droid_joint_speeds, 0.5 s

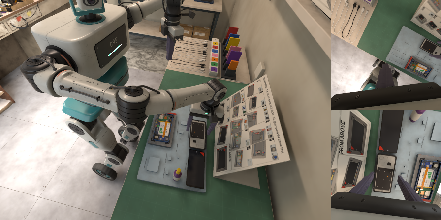R joints 92 4 -103 55 -81 81 -51, 561 -31 854, -2 -1 -100, -98 -18 2, 87. L joints 110 53 -81 128 -65 102 -56, 316 198 1042, 0 1 -100, 72 -69 0, 0. Torso joints 333. Base. Camera 530 -505 1505, -18 62 -77, 93 35 6

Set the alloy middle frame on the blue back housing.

[-0.03, -0.02, 0.00, -0.06, -0.01, -0.03, -0.03, 0.32, 0.00, 0.00, 0.00, 0.00, 0.00, 0.00, 0.00, 1.00, 0.000, 0.000, 0.000, 0.000]
